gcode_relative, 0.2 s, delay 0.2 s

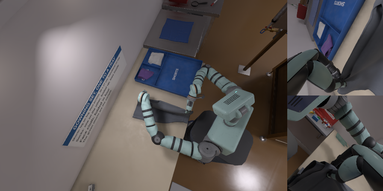R 309 30 141, -5 28 -96, -17 94 28, 0, tips 12 27 105, 18 40 105, 3 40 106. L 680 118 151, 31 26 -91, -31 94 16, 0, tips 12 -17 104, 16 -26 98, 5 -29 99. Base. Camera 337 407 1213, 29 -27 -92, -82 -57 -10

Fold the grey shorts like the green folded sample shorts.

T1 G91 G1 X3.0 Y-11.7 Z-8.8 A0.0 B0.0 C0.5 S0.0
T2 G91 G1 X2.0 Y-9.9 Z-9.5 A0.8 B0.2 C0.5 S0.0
